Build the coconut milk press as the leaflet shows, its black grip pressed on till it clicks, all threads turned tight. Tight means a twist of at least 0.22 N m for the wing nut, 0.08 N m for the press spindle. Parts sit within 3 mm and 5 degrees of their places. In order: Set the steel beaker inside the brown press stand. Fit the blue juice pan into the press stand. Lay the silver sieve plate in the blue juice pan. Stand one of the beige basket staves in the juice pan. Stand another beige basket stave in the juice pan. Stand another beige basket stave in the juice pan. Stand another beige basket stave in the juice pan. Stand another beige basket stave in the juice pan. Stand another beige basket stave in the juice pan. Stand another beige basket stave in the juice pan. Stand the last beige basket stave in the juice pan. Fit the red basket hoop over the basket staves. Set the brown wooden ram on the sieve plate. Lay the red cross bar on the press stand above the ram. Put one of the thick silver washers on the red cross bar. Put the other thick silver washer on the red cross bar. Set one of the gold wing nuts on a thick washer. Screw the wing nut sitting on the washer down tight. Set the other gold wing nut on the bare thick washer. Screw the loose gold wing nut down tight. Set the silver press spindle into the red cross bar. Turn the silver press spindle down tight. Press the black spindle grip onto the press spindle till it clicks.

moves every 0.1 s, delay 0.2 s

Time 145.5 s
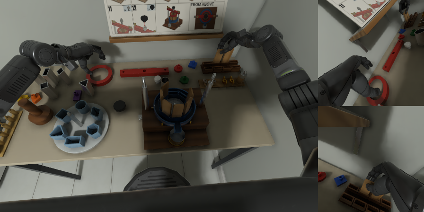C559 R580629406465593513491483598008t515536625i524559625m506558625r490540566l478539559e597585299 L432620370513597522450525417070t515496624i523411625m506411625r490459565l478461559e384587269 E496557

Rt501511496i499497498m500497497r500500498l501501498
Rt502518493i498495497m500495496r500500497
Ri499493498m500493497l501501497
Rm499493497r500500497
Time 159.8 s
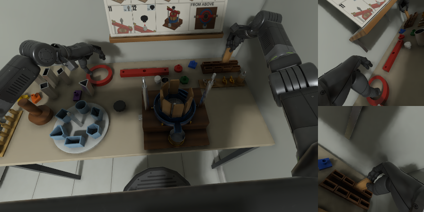C559 R592629409500600500491500600004t515539624i524558625m506557625r490541564l479539557e587578308 L432620370513597522450525417070t515496624i523411625m506411625r490459565l478461559e384587269 E496557

Rr500500497
Ri498493498r500500497l500500498
R500494498
R500487496r500501497l500501498
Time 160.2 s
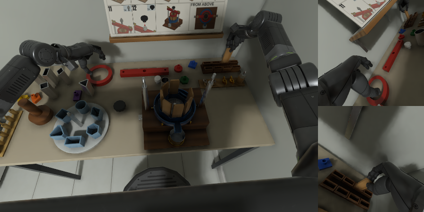C559 R592629409500600500491500600004t515539624i524558625m507557625r490540560l479539554e587578308 L432620370513597522450525417070t515496624i523411625m506411625r490459565l478461559e384587269 E496557

R500477495500499500500
R499468495500497500500
R498463495500492500500r499501499l500501499
R496462494500487499500
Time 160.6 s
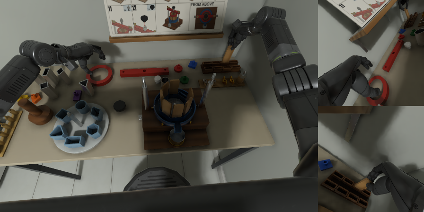C559 R592624408500600500490500600004t515539624i523558625m507557625r491541557l479540552e589578306 L432620370513597522450525417070t515496624i523411625m506411625r490459565l478461559e384587269 E496557

R493463491500482499500
R491463488500480499500r500501499l500501499e509485500
R490463484500480500500
R489464482500480500500
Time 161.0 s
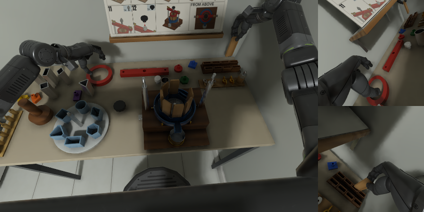C559 R590609405501600500472500596004t515539624i523558625m507557625r490542557l479541551e592574307 L432620370513597522450525417070t515496624i523411625m506411625r490459565l478461559e384587269 E496557

R488466480499480500500
R487468480499480500500
R487469478499480501500
R487471477499480501500
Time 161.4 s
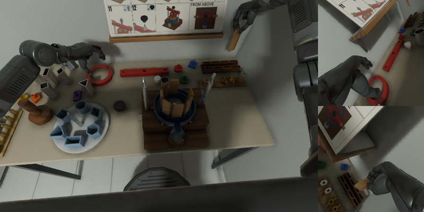C559 R585596399502600500447501585004t515539624i523558625m507557625r490542556l478542551e596570306 L432620370513597522450525417070t515496624i523411625m506411625r490459565l478461559e383587269 E496557

R487474476499480501500
R487476475499480501500
R486479475499480501500
R486482476500481501500
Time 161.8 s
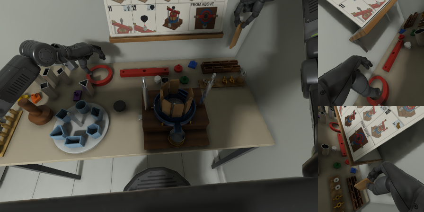C559 R580585390501600500426501567004t515539624i523558625m507557625r490542556l478542551e598567305 L432620370513597522450525417070t515496624i523411625m506411625r490459565l478461559e384587269 E496557

R485485477500482502500
R484488478499483502500
R483492479499483501500
R480494479500483501500
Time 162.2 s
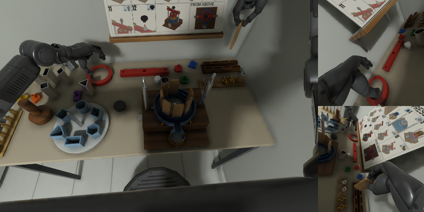C559 R575579381499600500411499546004t515539624i523558625m507557625r490542556l478542551e599566305 L432620370513597522450525417070t515496624i523411625m506411625r490459565l478461559e384587269 E496557

R477497478500482502500
R473500477500481502500e500504499
R469503477500480502500e503501497
R467506477501481501500e504501497
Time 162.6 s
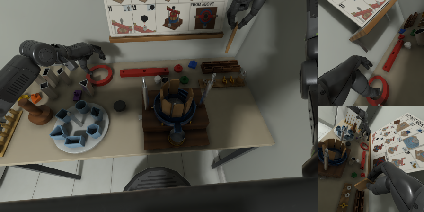C559 R566577373498600500403498523004t515539624i523558625m507557625r490542556l478542551e598568305 L432620370513597522450525417070t515496624i523411625m506411625r490459565l478461559e384587269 E496557

R466508477501481501500e500503499
R465511477501480502500t500515494r500501500e498505500
R465513476500480502500e494507502
R466514475500480502500e492509502
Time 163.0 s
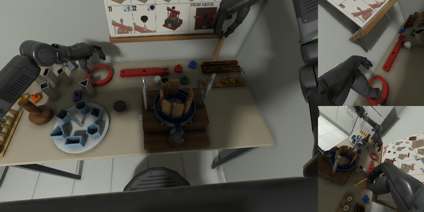C559 R553580364497600501400497496004t515539624i523558625m507557625r490542556l478542551e599569304 L432620371513597522450525417070t515496624i523411625m506411625r490459565l478461559e384588269 E496557

R468513475501480501500e494506502
R471513474501480501500e494505502
R473514473500480501500e494505502
R475513474500480501500e495502502
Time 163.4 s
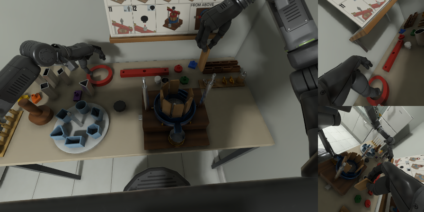C559 R540586355495600500405495469004t515538624i523558625m507557625r490543556l478542551e597572305 L432620370513597522450525417070t515496624i523411625m506411625r490459565l478461559e384587269 E496557

R479514475500480501500e494502503
R482514477500480501500e492503504
R486515480499481501500e492501504
R489514484499482500500e493497505
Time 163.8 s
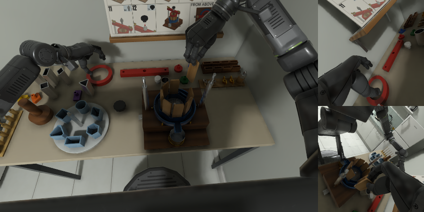C559 R531592345494600499417494444004t515538624i523558625m507557625r490543556l478542551e595573306 L432620370513597522450525417070t515496624i523411625m506411625r490459565l478461559e384588269 E496557

R493513488499484500500e494493505
R496515492499487500500e494496504
R498515495499491500500e495500502
R499515497499494500500
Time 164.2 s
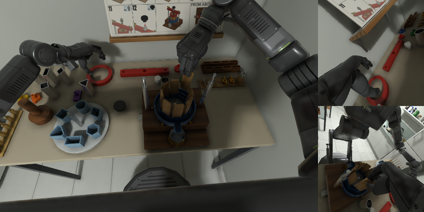C559 R526598339494600496433493426004t515538624i523558625m507557625r490543556l478542551e592572307 L432620371513597522450526417070t515496624i523411625m506411625r490459565l478461559e384588269 E496557

R500511498
R501506499
hold
hold
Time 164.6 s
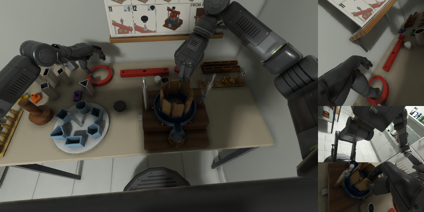C559 R526604338495600495438493422004t515538624i523558625m507557625r490543556l478542551e591573308 L432620371513597522450525417070t515496624i523411625m506411625r490459565l478461559e384588269 E496557

R500498499
R500499499
R500501499
R501503500499501500500
R501504500
R501505499
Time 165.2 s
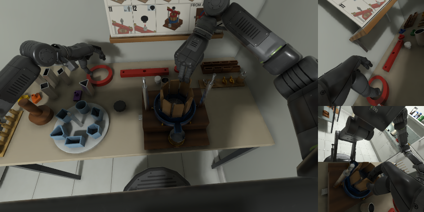C559 R526604338495600495438493422004t515538624i523558625m507557625r490543556l478542551e591574308 L432620371513597522450526417070t515496624i523411625m506411625r490459565l478461559e384588269 E496557

R500505498
R501505499
R501505499
R501505499
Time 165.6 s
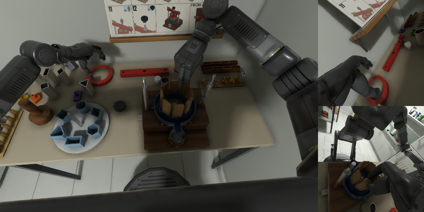C559 R526606338495600494438492422004t515538624i523558625m507557625r490543556l478542551e591575307 L432620371513597522450525417070t515496624i523411625m506411625r490459565l478461559e384588269 E496557

R500505499
R500505499t500514495m499490495
R500505499
R501505499
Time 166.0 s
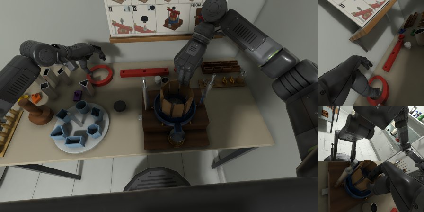C559 R526609338495600494438492422004t515538624i523558625m507557625r490543556l478542551e591576307 L432620371513597522450526417070t515496624i523411625m506411625r490459565l478461559e384588269 E496557

R501505499
R501505499
R500504499
R500504499
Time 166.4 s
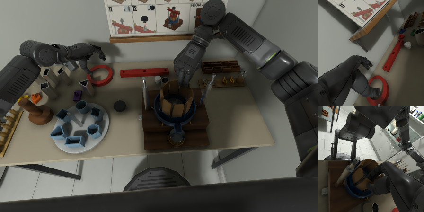C559 R526611338495600494438492422004t515538624i523558625m507557625r490543556l478542551e590577307 L432620371513597522450526417070t515496624i523411625m506411625r490459565l478461559e384588269 E496557

hold
R501499499
hold
hold
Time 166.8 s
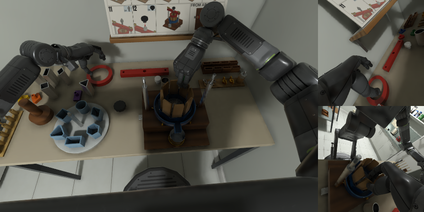C558 R526612338494600494438492422004t515538624i523558625m507557625r490543556l478542551e590578307 L432620371513597522450526417070t515496624i523411625m506411625r490459565l478461559e384588269 E496557

hold
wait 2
Rt500510497i500495498m499493497
Rt500503499i500499499m500498499
Rt500499500i500501500m500501500
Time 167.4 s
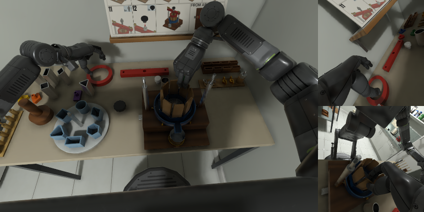C559 R526612338495600494438492422004t515538624i523558625m507557625r490543556l478542551e590577307 L432620371513597522450526417070t515496624i523411625m506411625r490459565l478461559e384588269 E496557

Rt500499500i499502500m500502500
Rt500498500i500502500m500502500
Ri500502500m500502500
hold
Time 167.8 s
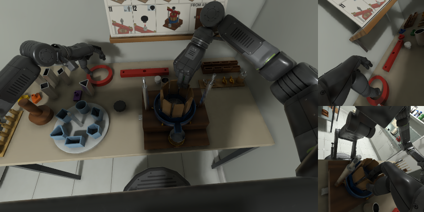C559 R526612338495600494438492422008t515536624i523559625m507559625r490543556l478542551e590578306 L432620371513597522450526417070t515496624i523411625m506411625r490459565l478461559e384588269 E496557

Rt500498500i500500501r500498502l500499502
Rr500497504l500499503
Rm499501500r500498507l501498506
Rl500499503
Ri501500500r500500503
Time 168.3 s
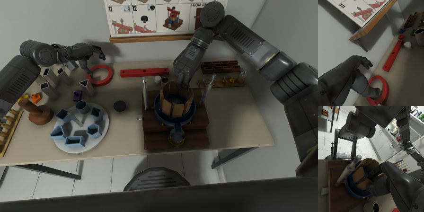C559 R526612338495600494438492422012t514534624i523560626m507560625r490541559l478541553e590578306 L432620371513597522450526417070t515496624i523411625m506411625r490459565l478461559e384588269 E496557

Rr500500502l500500502
Rr500500502
hold
R501499500r500500502l500500502
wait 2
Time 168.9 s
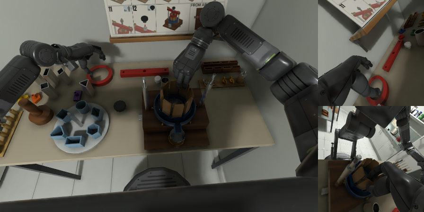C559 R526612338495600494438492422012t514533624i524560626m506561625r490541565l478540558e590578306 L432620371513597522450526417070t515496624i523411625m506411625r490459565l478461559e384588269 E496557

R501499499
Rl501499501
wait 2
R501494499
R501485499
R501475501500504501500
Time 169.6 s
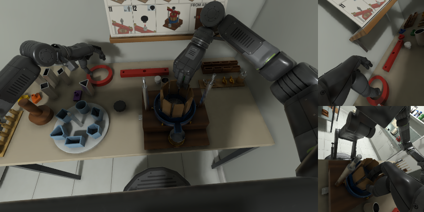C559 R526612339495600494438492422012t514533624i524560626m506561625r490540566l479539560e590577306 L432620371513597522450526417070t515496624i523411625m506411625r490459565l478461559e384588269 E496557

R502469504500509501500
R504465508499514501500
R506462513499517501500
R508462518499520501500
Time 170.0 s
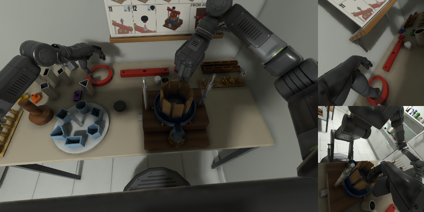C559 R526603340494600494432491427012t514533624i524560626m506561625r490540566l479539560e592575307 L432620371513597522450526417070t515496624i523411625m506411625r490459565l478461559e384588269 E496557

R510462522500521501500
R511462523500521501500e508478501
R512461524500520502500
R513462525500520502500
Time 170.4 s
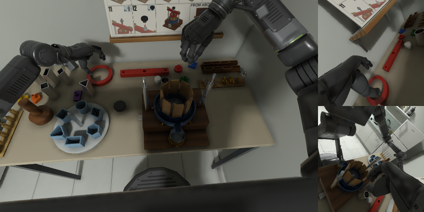C559 R529588348491599495415490448012t514533624i524560626m506561625r490540566l479539560e594569307 L432620371513597522450525417070t515496624i523411625m506411625r490459565l478461559e384588269 E496557

R514462525500520502500
R515462525500521501500
R516461524500521502500
R517461523500521502500
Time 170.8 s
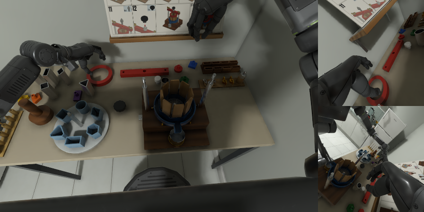C559 R534573358487599498404487473012t514533624i524560626m506561625r490540566l479539560e596560308 L432620371513597522450525417070t515496624i523411625m506411625r490459565l478461559e384588269 E496557

R518462522500520502500
R519461522500520501500
R520461520500520501500
R521461518500521501500
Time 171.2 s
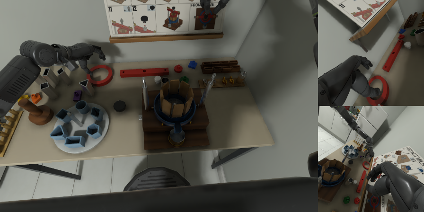C559 R541558368485599501401485501012t514533624i524560626m506561625r490540566l479539560e597552308 L432620371513597522450526417070t515496624i523411625m506411625r490459565l478461559e384588269 E496557

R522462517500521502500e503476496
R524463515500520502500e504475495
R525463513501520502500
R526465511501520501500
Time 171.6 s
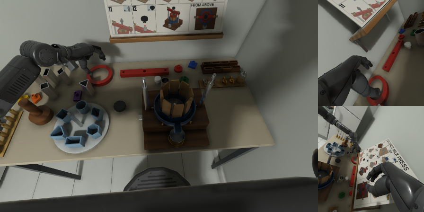C559 R549543375483598505406483529012t514533624i524560626m506561625r490540566l479539560e597543308 L432620371513597522450526417070t515496624i523411625m506411625r490459565l478461559e384588269 E496557

R527465510502520502500
R529467507502521502500
R529469504502520502500
R528473501502518502500
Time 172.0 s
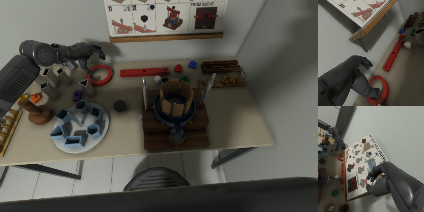C559 R559529381483598511418480553012t514533624i524560626m506561625r490540566l479539560e599534305 L432620370513597522450525417070t515496624i523411625m506411625r490459565l478461559e384587269 E496557

R524477499503516503500
R520483498503513502500
R513488497502509501500
R507494498
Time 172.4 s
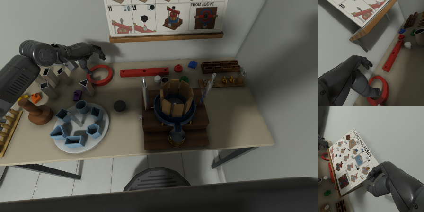C559 R570519382483597518434475571012t514533624i524560626m506561625r490540566l479539560e602530301 L432620370513597522450525417070t515496624i523411625m506411625r490459565l478461559e384587269 E496557

hold
R500499499500500500500
hold
hold
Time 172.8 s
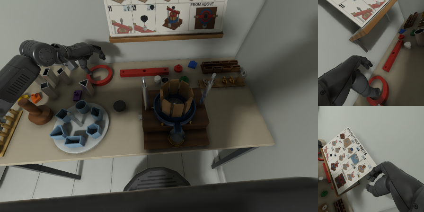C559 R573518382483597520438474574012t514533624i524560626m506561625r490540566l479539560e604529300 L432620371513597522450525417070t515496624i523411625m506411625r490459565l478461559e384587269 E496557

hold
hold
hold
R499499498
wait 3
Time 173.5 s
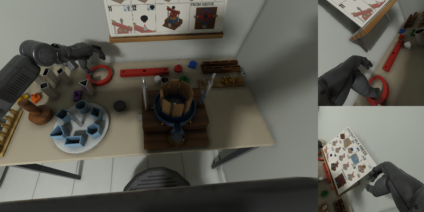C559 R573518381483597520438474574012t514533624i524560626m506561625r490540566l479539560e604529300 L432620371513597522450525417070t515496624i523411625m506411625r490459565l478461559e384587269 E496557

B499505495
B498517482
B498533464
B497545451
B497550447
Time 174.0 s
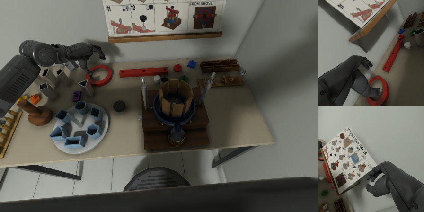C559 R572518381483597519438474574012t514533624i524560626m506561625r490540566l479539560e603529299 L432620370512597522450525417070t515496624i523411625m506411625r490459565l478461559e382587268 E496557

B497548450
B497538460
B498521477
hold
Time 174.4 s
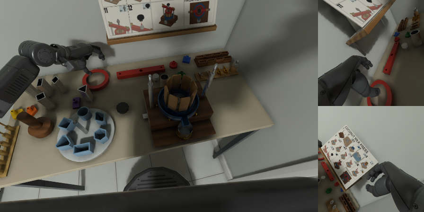C558 R572517381484597520438474574012t514533624i524560626m506561625r490540566l479539560e605529300 L432620371513597522451526417070t515496624i523411625m506411625r490459565l478461559e384588270 E496557

hold
hold
hold
hold
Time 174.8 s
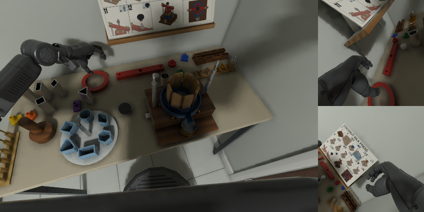C559 R574518382483597520438474574012t514533624i524560626m506561625r490540566l479539560e605529299 L433620371513597522450525417070t515496624i523411625m506411625r490459565l478461559e385588270 E496557

hold
hold
hold
hold
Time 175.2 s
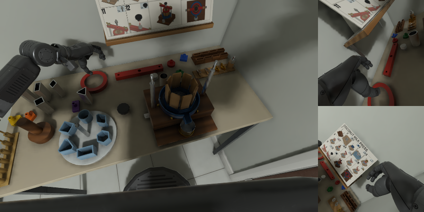C559 R572517381483597520438474574012t514533624i524560626m506561625r490540566l479539560e605529300 L432620370513597522450526417070t515496624i523411625m506411625r490459565l478461559e384587269 E496557

R501499499
hold
R499501499e497506504 L499502499e502505500
R499509499e493519510 L499509499e504517500
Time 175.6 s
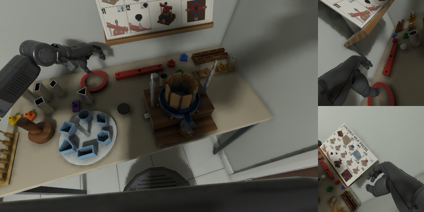C559 R573518381483597520438474574012t514533624i524560626m506561625r490540566l479539560e604529300 L432620370513597522450525417070t515496624i523411625m506411625r490459565l478461559e383587269 E496557

R499520500e490532515 L500520499e505529501
R500527501e490540516 L501527499e505536501
R500528500e491540515 L500528499e504536501
R500524498500500500500e491536514 L500523499500500500500e503534501
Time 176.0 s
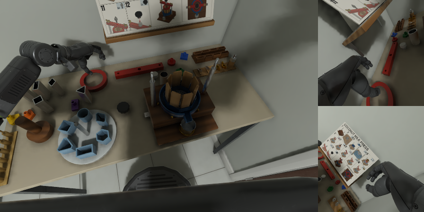C559 R573518381483597520438474574012t514533624i524560626m506561625r490540566l479539560e603533302 L432621370513597522450526417070t515496624i523411625m506411625r490459565l478461559e385590268 E496557

R500517497e490530513 L500517499e502531503
R500506496e489518512 L500506499e501522503
Re492507507 Le501511502
hold
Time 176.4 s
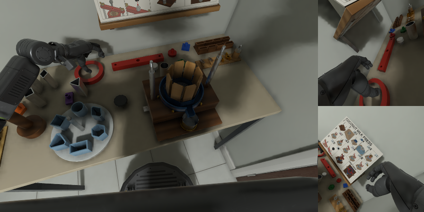C561 R573518377483597519438474574012t514533624i524560626m506561625r490540566l479539560e600537303 L433621366513597522450525417070t515496624i523411625m506411625r490459565l478461559e386593264 E496557

hold
hold
hold
L498501502499497500500t500496500i500504500m500504500
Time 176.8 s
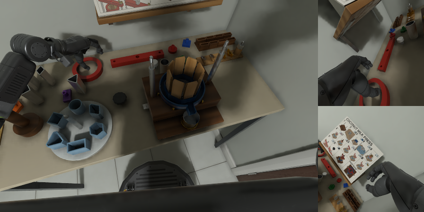C561 R573516375483597520438474574012t514533624i524560626m506561625r490540566l479539560e598537304 L433618365513597522450525417070t515496624i523411625m506411625r490459565l478461559e386593264 E496557

L495501505498494501500t500490500i500510500m500510500
L491502508496490501500t500488500i500512500m500512500
L489503511495487502500t500489500i500512500m500512500
L487505513494484502500t500490500i500511500m500511500
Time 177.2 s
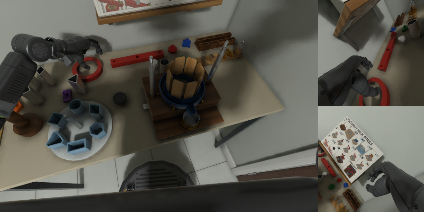C561 R573516376483597519438474574012t514533624i524560626m506561625r490540566l479539560e598537304 L432619365512597521453524415063t515492624i523415625m506415625r490459565l478461559e387594264 E496557

L486505514493482502500t500492500i500505500m500505500
L485505513493481502500t500497500i500504500m500504500
L485506512493481502500t500497500
L485507512493481501500i500503500m500503500
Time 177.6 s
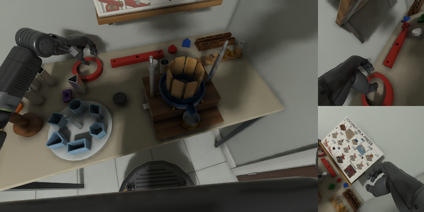C561 R573516376483597519438474574012t514533624i524560626m506561625r490540566l479539560e598537304 L427621370506599515471516405036t515479624i523429625m506429625r490459565l478461559e390593269 E496557

L486508512493481501500i500501500m500501500
L487508511493480501500
L487508510493480500500i500499500m500499500
L486508509494481500500
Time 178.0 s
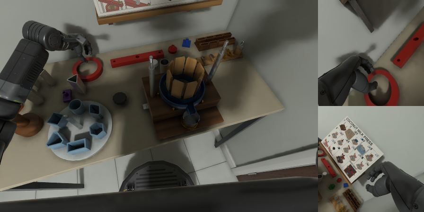C561 R573516375483597519438474574012t514533624i524560626m506561625r490540566l479539560e598537304 L421624375502600505497505400031t515477625i523431625m506431625r490459565l478461559e395593275 E496557

L487509509494481499500
L488509508494481499500
L488509507494481499500
L489508505494483499500
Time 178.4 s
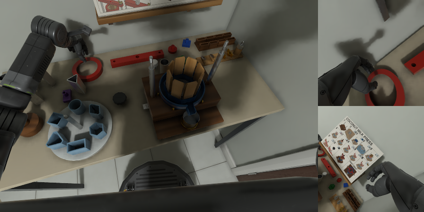C561 R573516375483597519438474574012t514533624i524560626m506561625r490540566l479539560e598537304 L415628379502600497523496403032t515477625i523430625m506430625r490459565l478461559e401591281 E496557

L491506504495486499500
L493504502497489499500
L496502501498493500500
L497501500499496500500
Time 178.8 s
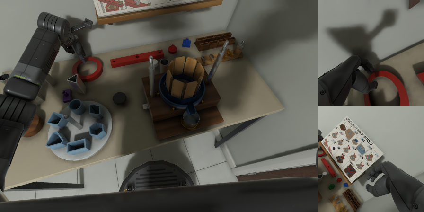C561 R573516375483597519438474574012t514533624i524560626m506561625r490540566l479539560e598537304 L411631381506599489545488412032t515476625i523430625m506430625r490459565l478461559e406589287 E496557

hold
hold
L500499499
hold
